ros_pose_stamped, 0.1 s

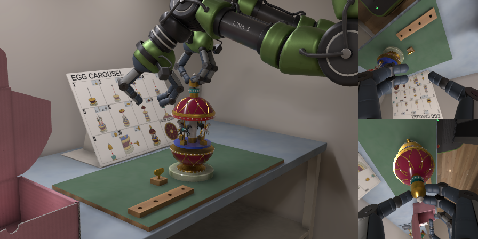R 518 39 266, -8 29 -95, -99 9 11, 18, tips 0 -18 129, 12 19 131, -12 14 129. L 487 232 241, 28 -20 -94, 58 82 0, 35, tips 0 27 129, 12 -26 131, -12 -25 130. Base. Camera -168 923 422, 62 -75 -22, -77 -64 3
right_pose: {position: {x: 0.5184, y: 0.0395, z: 0.2659}, orientation: {x: -0.661, y: 0.735, z: 0.134, w: 0.069}}
right_gripper: {position: 0.0175}
right_thumb: {thumb_x: 0.0000, thumb_y: -0.0178, thumb_z: 0.1293}
right_index: {index_x: 0.0115, index_y: 0.0193, index_z: 0.1310}
right_middle: {middle_x: -0.0115, middle_y: 0.0144, middle_z: 0.1293}
left_pose: {position: {x: 0.4869, y: 0.2319, z: 0.2412}, orientation: {x: 0.298, y: 0.938, z: -0.054, w: 0.166}}
left_gripper: {position: 0.0348}
left_thumb: {thumb_x: 0.0000, thumb_y: 0.0266, thumb_z: 0.1292}
left_index: {index_x: 0.0115, index_y: -0.0255, index_z: 0.1309}
left_middle: {middle_x: -0.0115, middle_y: -0.0251, middle_z: 0.1305}
base: {forward: 0.0000, left: 0.0000, turn_left: 0.000}

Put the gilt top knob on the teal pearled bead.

right_pose: {position: {x: 0.5185, y: 0.0395, z: 0.2637}, orientation: {x: -0.660, y: 0.736, z: 0.134, w: 0.069}}
right_gripper: {position: 0.0150}
right_thumb: {thumb_x: 0.0000, thumb_y: -0.0168, thumb_z: 0.1283}
right_index: {index_x: 0.0115, index_y: 0.0153, index_z: 0.1290}
right_middle: {middle_x: -0.0115, middle_y: 0.0164, middle_z: 0.1294}
left_pose: {position: {x: 0.4867, y: 0.2319, z: 0.2413}, orientation: {x: 0.298, y: 0.938, z: -0.054, w: 0.166}}
left_gripper: {position: 0.0349}
left_thumb: {thumb_x: 0.0000, thumb_y: 0.0267, thumb_z: 0.1292}
left_index: {index_x: 0.0115, index_y: -0.0253, index_z: 0.1309}
left_middle: {middle_x: -0.0115, middle_y: -0.0248, middle_z: 0.1305}
base: {forward: -0.0001, left: 0.0000, turn_left: 0.000}
